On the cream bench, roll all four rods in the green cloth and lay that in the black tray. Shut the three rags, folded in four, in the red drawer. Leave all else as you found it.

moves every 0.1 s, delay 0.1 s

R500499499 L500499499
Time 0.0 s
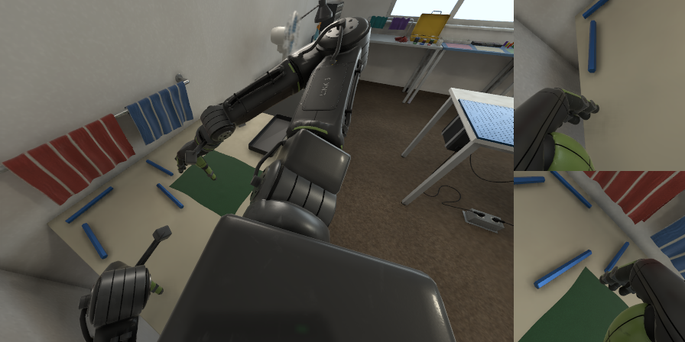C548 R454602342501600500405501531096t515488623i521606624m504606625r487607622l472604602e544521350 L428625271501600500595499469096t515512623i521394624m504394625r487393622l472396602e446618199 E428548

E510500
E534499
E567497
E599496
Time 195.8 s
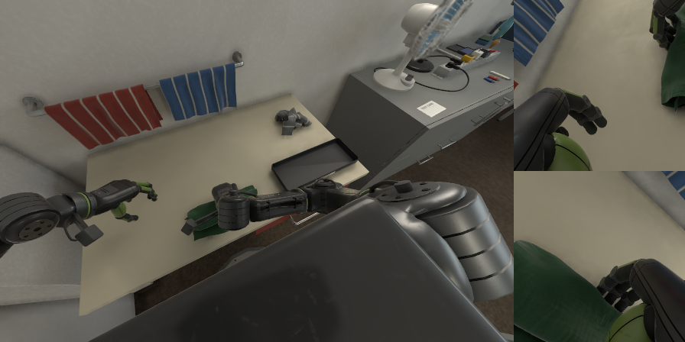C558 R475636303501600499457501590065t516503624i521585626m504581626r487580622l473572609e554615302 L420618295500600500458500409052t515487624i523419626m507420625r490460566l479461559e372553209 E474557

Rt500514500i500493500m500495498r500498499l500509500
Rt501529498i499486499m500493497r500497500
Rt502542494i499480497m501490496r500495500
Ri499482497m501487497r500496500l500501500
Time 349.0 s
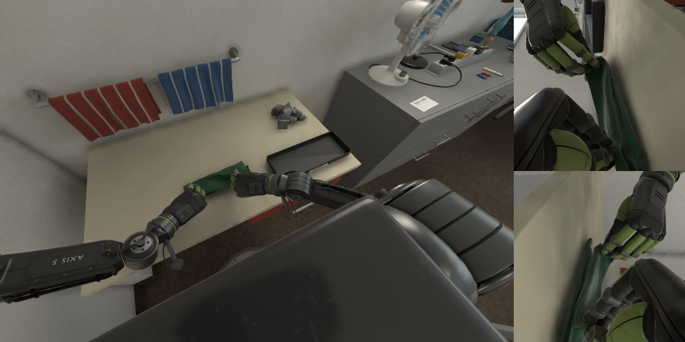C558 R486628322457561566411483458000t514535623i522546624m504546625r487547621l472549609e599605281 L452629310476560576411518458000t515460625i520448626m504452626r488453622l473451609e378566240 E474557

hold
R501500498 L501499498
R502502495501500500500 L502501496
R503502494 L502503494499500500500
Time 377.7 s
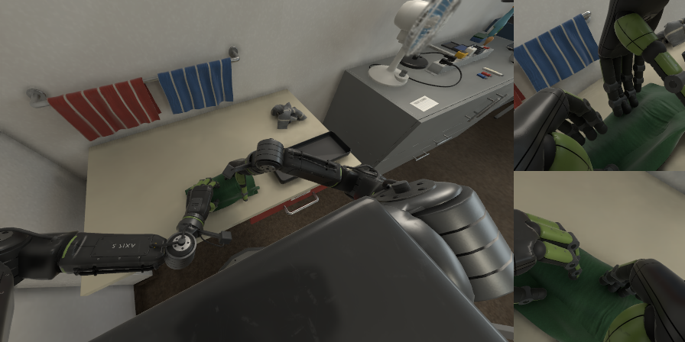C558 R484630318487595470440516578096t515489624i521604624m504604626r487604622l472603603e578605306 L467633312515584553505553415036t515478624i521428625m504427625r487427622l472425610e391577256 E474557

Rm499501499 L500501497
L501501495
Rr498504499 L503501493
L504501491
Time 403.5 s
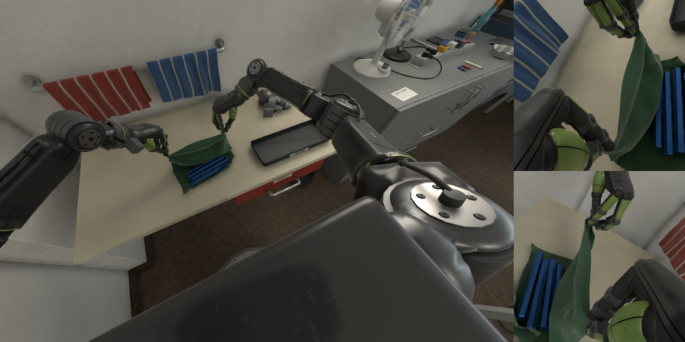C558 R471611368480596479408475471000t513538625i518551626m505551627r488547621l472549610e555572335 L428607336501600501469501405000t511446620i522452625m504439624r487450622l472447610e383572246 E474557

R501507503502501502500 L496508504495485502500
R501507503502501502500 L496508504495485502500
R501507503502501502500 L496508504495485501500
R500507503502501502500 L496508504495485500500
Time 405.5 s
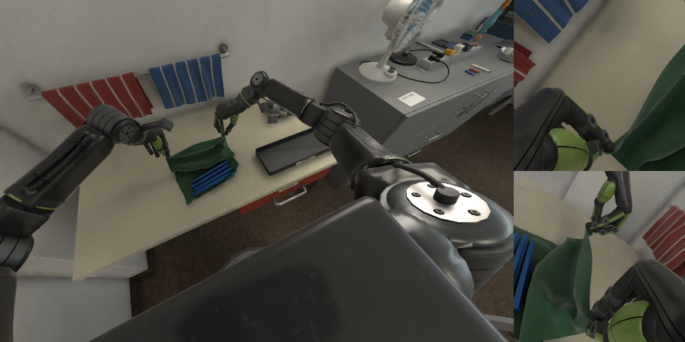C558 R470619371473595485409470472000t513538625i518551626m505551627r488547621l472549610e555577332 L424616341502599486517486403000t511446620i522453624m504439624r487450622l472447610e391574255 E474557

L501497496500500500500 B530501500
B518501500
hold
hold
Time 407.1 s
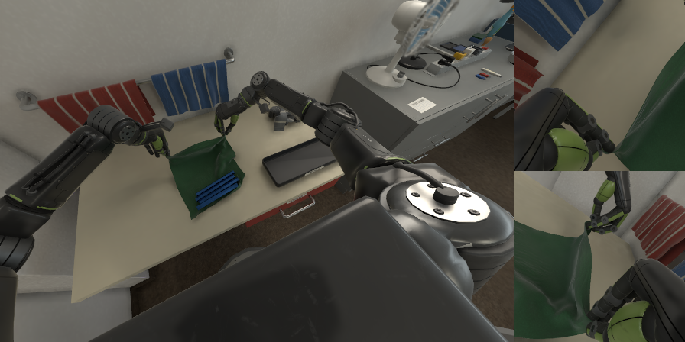C558 R470619372472595487409470472000t513538625i518551626m505551627r488547621l472549610e555577333 L423617341502599486517485403000t511446620i521453624m504439624r487450622l472447610e391574257 E474557

R498507508505503501500 L494510505501500500500
R498509509505503501500 L493512506
R499510510505504501500 L493513506
R499511510506504501500 L492513505500499500500
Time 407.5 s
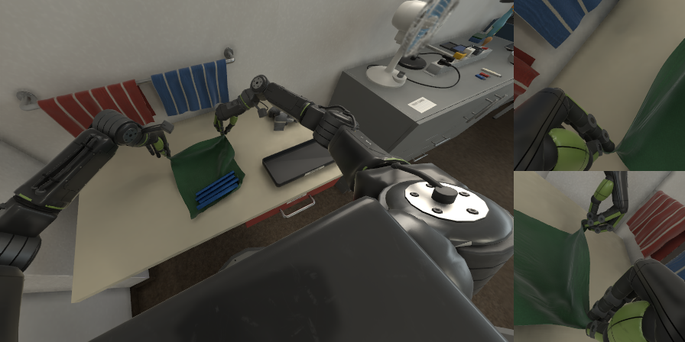C558 R468623376469595494409469474000t513538625i518551626m505551627r488547621l472549610e554578333 L421621345502599486517486402000t511446620i522453624m504439624r487450622l472447610e392576257 E474557

R499511509506503501500 L492513504
R500511509505503501500 L493514504
R501513509505504501500 L493515504
R501513508505504501500 L492515503
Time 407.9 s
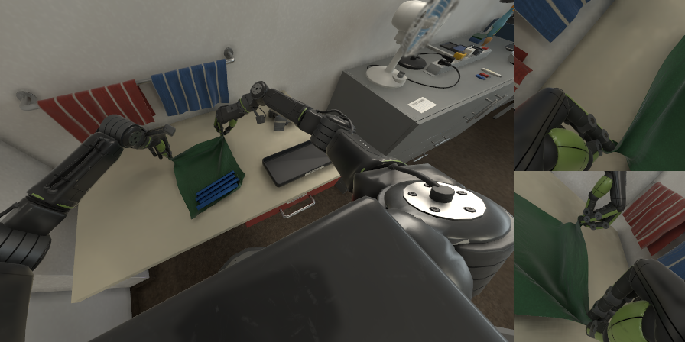C558 R467628380467594502408469476000t513538625i518552626m505552627r488547621l472549610e553581332 L420627348503599487518486403000t511446620i522453624m504439624r487450622l472447610e394578258 E474557

R502512507504503500500 L492513501
R502510506504503500500 L493512500
R502508505 L494510500
R503505504503502500500i501483493 L495507499
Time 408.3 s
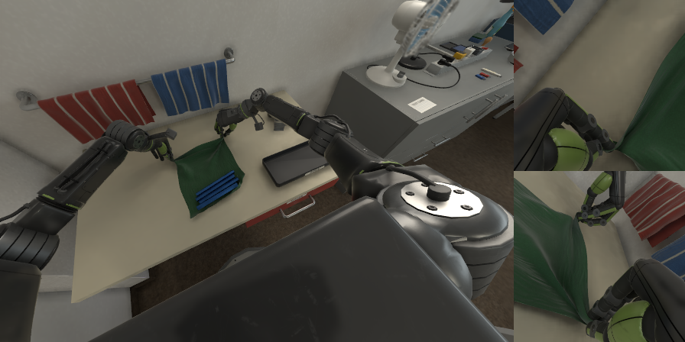C558 R466633382466594508408468478000t513539625i518552626m505552627r488547621l472549610e552584330 L418632349503599487518487403000t511446620i522452625m504439624r487450622l472447610e395580259 E474557

R504502504
hold
hold
hold
Rt503521491i500485494m500491495r499502500l500502500 Lt506493497i498507497m501504499r500498500l500499500
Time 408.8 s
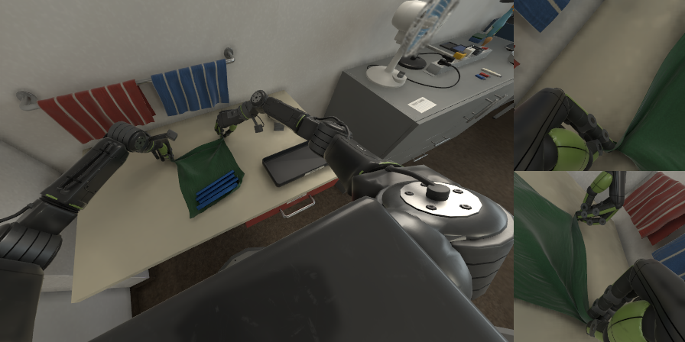C558 R466634382466593510408468478000t514539625i519553626m505552627r488547621l472549610e552585330 L418634350503599487518487403000t511446620i522452625m504439624r487450622l472447610e396580259 E474557

Rt502507496i502498499m499501498r499508501l498508501 L495501497t505507501i499497500m501500500r500492500l500494500
R504499503t502492499i502509500m499509498r499520502l499517500 L495500498t504520504i499490500m500496501r500488500l499487500
Rt501486500i501512499m500509497r500515500l500519500 L495500498t504526504i500482501m500494501r500485500l500484500
Rt499482501i500514499m500512499r501509499 Lt506528504i500482501r500489500
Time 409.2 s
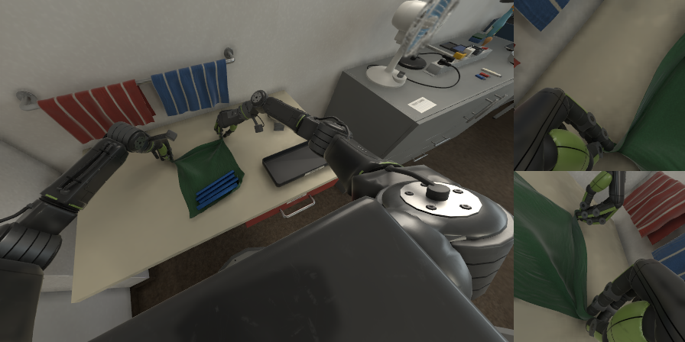C558 R466634383466594510408469478000t516541623i521558627m504555626r487555622l471556610e552584330 L417634349502599487518486403000t510450620i521451624m504438625r487443622l472442610e396580259 E474557

R500498499t499490501i500508499r501505499l501507499 L500499499t503518501i500485500m500497500
R500498500t500497500i500502499m500505501 L500498499t501506500i500495500
L499498500t499499500
Ri500499500
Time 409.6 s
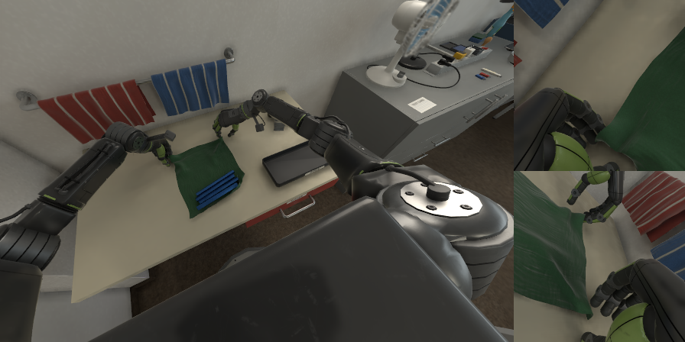C558 R467634384466594510407469478027t515525624i521569626m504567625r488566622l472570609e552584330 L416634349502599486518486403030t516477624i521431625m504433625r487433622l472430610e395580258 E474557

Li500501500
hold
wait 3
L501499499
hold
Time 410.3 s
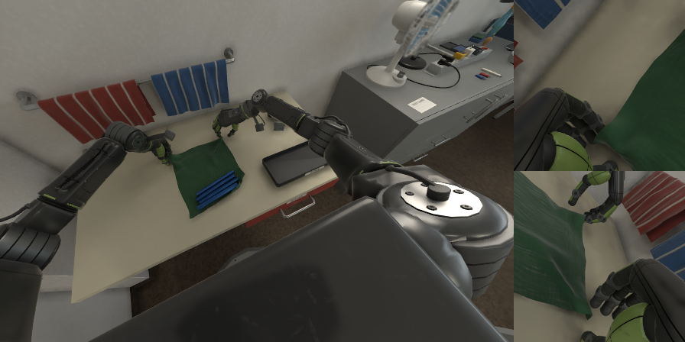C558 R467634384466594510407469478027t515526624i521568625m504567625r488567622l472570609e552584330 L416634350502599486518486403027t515474624i521432625m504433625r487433622l472430610e395580259 E474557

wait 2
R501496500 L498496499500501500500
R503494502 L496494499501502500500
R505490504 L493490499503502500500
R506486504 L493487499503503500500
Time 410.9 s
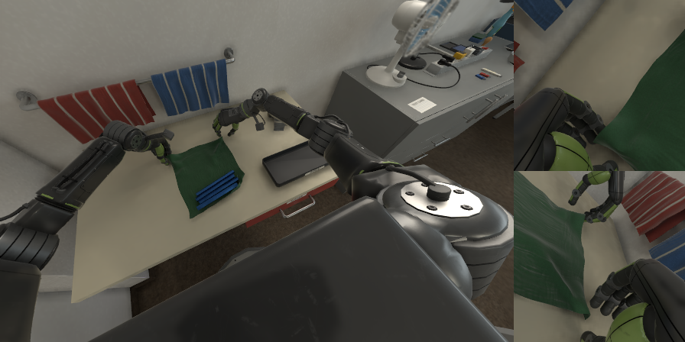C558 R467633384466594510407469478027t515526624i521568625m504567625r488567622l472570609e552584330 L415633350502599487517487402027t515474624i521432625m504433625r487433622l472430610e395580258 E474557

R507482501499500500500 L494483497504504501500
R508481499 L496481495504505501500
R507482497498499499500 L497482493504505501500
R506485495e507491504 L499484494504504500500
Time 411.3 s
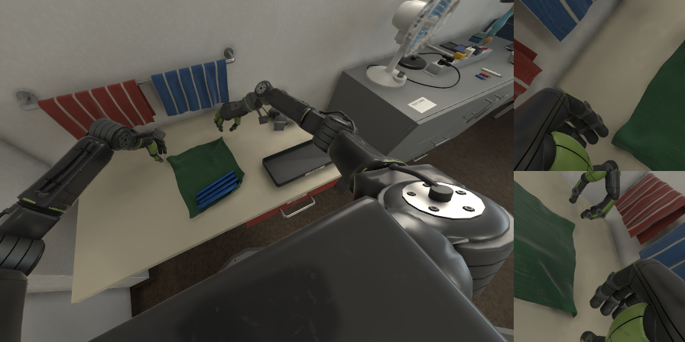C558 R470626385466594509407469478027t515526624i521568625m504567625r488567622l472570609e555581331 L412626349501600492511492401027t515474624i521432625m504433625r487433622l472430610e391578255 E474557

R504489494499499500500 L500488495503503500500
R503492495499499500500 L500491496501502500500e496494498
R502495497499500500500 L500495498500501500500
hold
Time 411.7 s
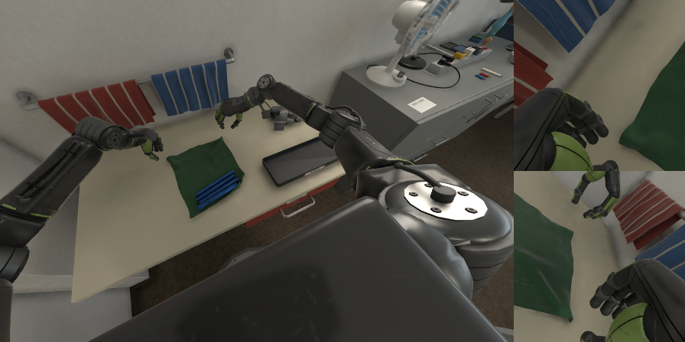C558 R472622384467594507407469478027t515526624i521568625m504567625r488567622l472570609e558578333 L412621347500600496506496400027t515474624i521432625m504433625r487433622l472430610e388576252 E474557

hold
hold
R502497495 L503498494501502500500
R505496491499500499500 L506497488502504500500
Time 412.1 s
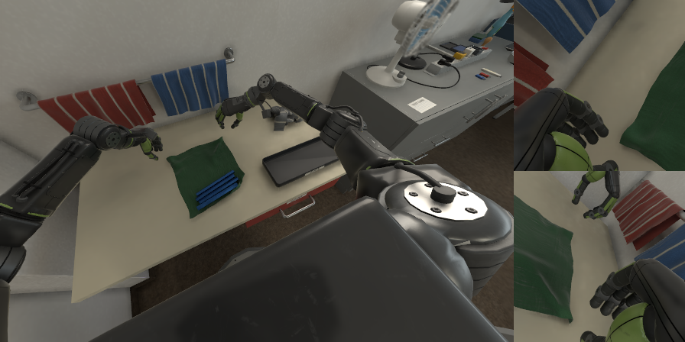C558 R472621384467594507407469478027t515526624i521568625m504567625r488567622l472570609e558578332 L412621347500600496506496400027t515474624i521432625m504433625r487433622l472430610e388576252 E474557

R508494486 L508495482504506500500
R510493481499500499500 L510494478505508500500
R513492477498501499500 L513494473505510500500
R513492475498501499500 L515494469505512500500
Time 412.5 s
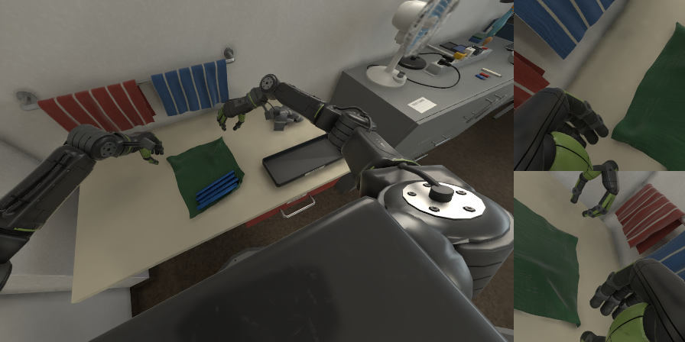C558 R476620378468595505407470479027t515526624i521568625m504567625r488567622l472570609e565578331 L415620341500600502497502400027t515474624i521432625m504433625r487433622l472430610e385577245 E474557

R513493473498501499500 L516495468505513499500
R513493473498501499500 L516496468505513499500
R514496472498501498500 L516498468505513499500
R513497472498501498500e523493493 L516499469504513498500
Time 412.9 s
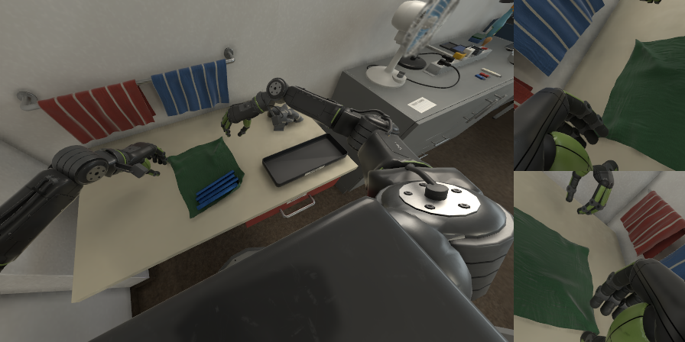C558 R481617367470595503406471481027t515526624i521568625m504567625r488567622l472570609e577578328 L422618328501600510478510403027t515474624i521432625m504433625r487433622l472430610e380577232 E474557

R512498472498501499500e523492492 L517499469503514498500
R512499473498501499500 L517500469504514498500
R512501472497502499500 L516502469504514498500
R511501471497502499500 L516504469503514498500
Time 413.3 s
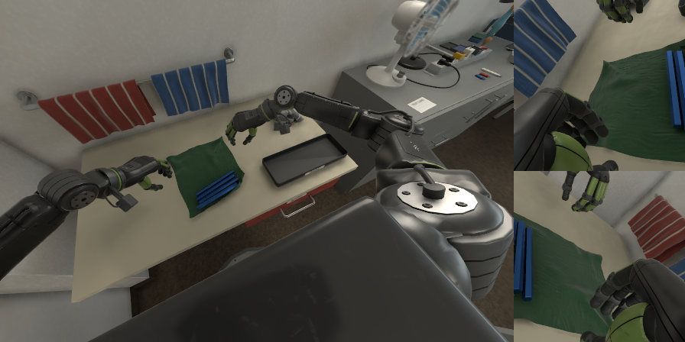C558 R487616355473596501405473484027t515526624i521568625m504567625r488567622l472570609e587575324 L429617315507599515459517410027t515474624i521432625m504432625r487433622l472430610e377575220 E474557

R510501471498502499500 L516506470503514498500
R509502471498502499500 L516507471503514498500e497491482
R508502474498502500500 L515506474502513498500
R507503478498502500500 L513506478502511498500
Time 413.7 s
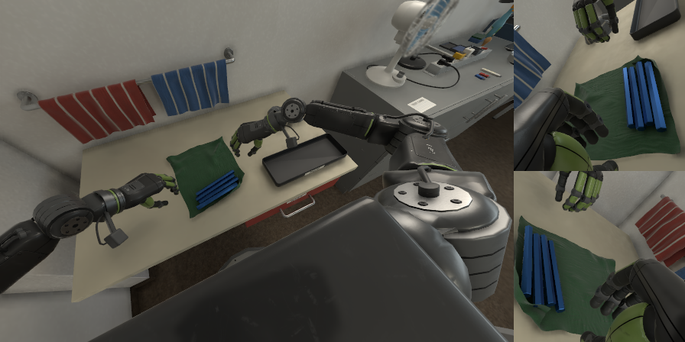C558 R491617343474597499404474488027t515526624i521568625m504567625r488567622l472570609e595572320 L437620302513597518442523422027t515474624i521432625m504432625r487433622l472430610e375572211 E474557

R505503483 L509505483501508498500
R504502488 L507503488501506499500
R502500494 L504502493
hold
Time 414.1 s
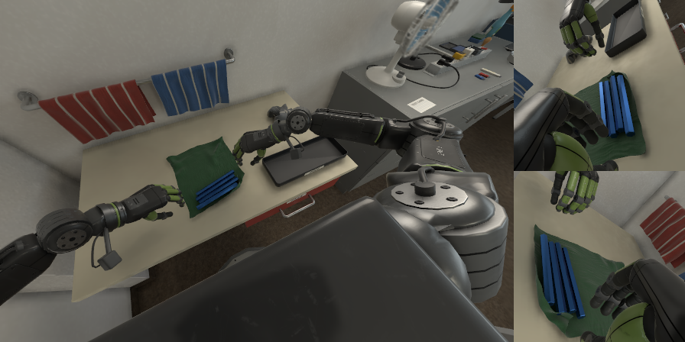C558 R494619336474597498404474491027t515526624i521568625m504567625r488567622l472570609e599571317 L441622295518597519433526431027t515474624i521432625m504433625r487433622l472430610e375571207 E474557

R500499499
hold
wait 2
R501499500
R501500500
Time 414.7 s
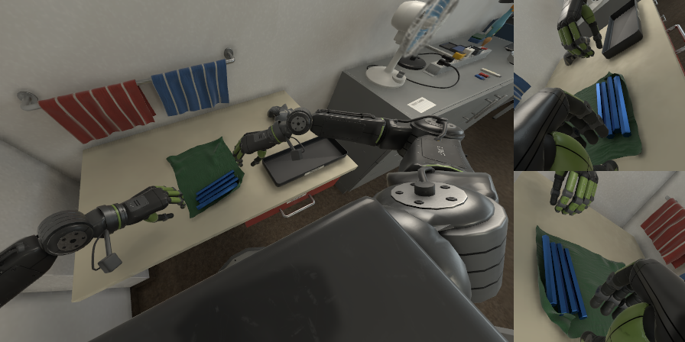C558 R494619335474597498404474491027t515526624i521568625m504567625r488567622l472570609e600571317 L441623294518597519432526431027t515474624i521432625m504433625r487433622l472430610e375571207 E474557

hold
hold
hold
R500500499500503499500t500490500i500510500m500510500r500511500l500509500 L502499499500499499500t500502500i500498500m500498500r500497500l500497500
R500500499500505498500 L504499498501497499500
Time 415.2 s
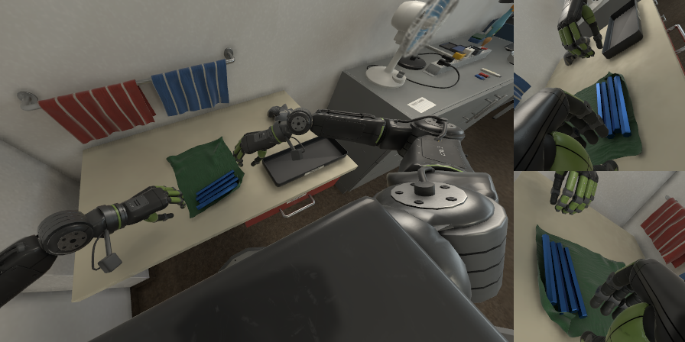C558 R494619335474597498404474491027t515526624i521568625m504567625r488567622l472570609e600571317 L441623294518597519432526431027t515474624i521432625m504433625r487433622l472430610e375571207 E474557

R499501498500508497500l500508500 L507500497502494499500m500498500l500498500
R499503498500511497500l500504500 L509501496502492499500
R498504498500513496500m500501500 L511502496503490498500
R498506497499514495500 L511502496503489497500
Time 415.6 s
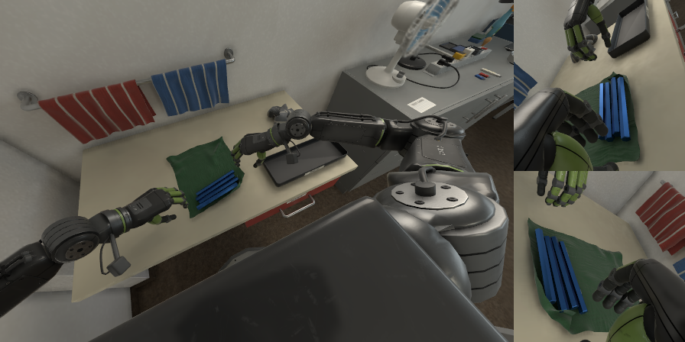C558 R494620335478598500402478502046t515517624i521577626m504577625r488578622l472579609e600571317 L444623293518596522439528426031t515476624i521430625m504430625r487430622l472428610e376572205 E474557

R498507497499515496500 L509503496503489498500
R498508498499515496500 L506504497504489498500
R498508499499515495500 L504504498504488498500
R497508499499515495500 L502505498503488498500
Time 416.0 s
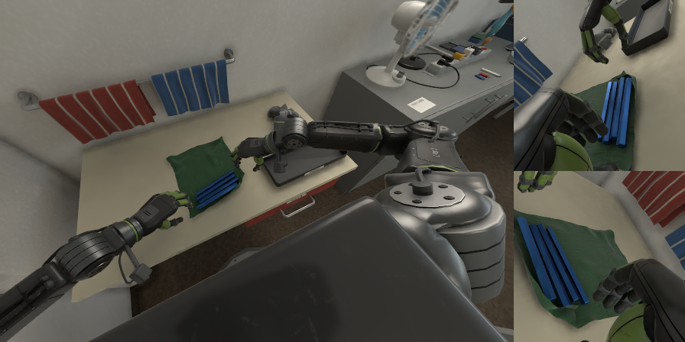C558 R493624335485599503404485524047t515516624i521578626m504577625r488578622l472580609e598574317 L448624293517594530453534419031t515476624i521430625m504430625r487430622l472428610e379580201 E474557

R497508499499516496500e490512502 L501506498504488499500
R498509499498516496500 L501507499504489499500
R498510500498515496500 L501509499504490499500
R498512500498514497500 L500512499503491500500
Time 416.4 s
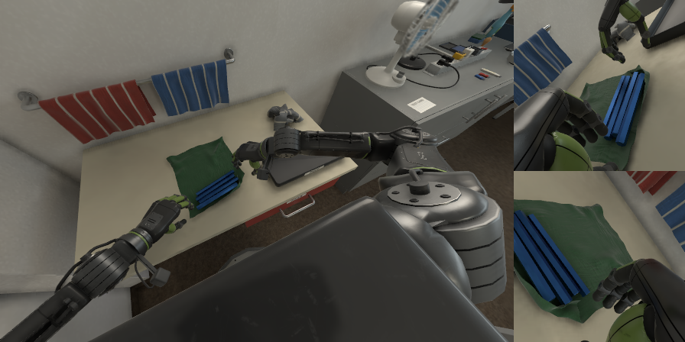C558 R492628335493600503412492546047t515516624i521578626m504577625r488578622l472580609e594580318 L448627292514592537469540414031t515476624i521430625m504430625r487430622l472428610e386589194 E474557

R498513500499510498500 L500512499502495500500
R499514500499505498500 L500510500
R500511499 L500508500
R501507500 L500506500
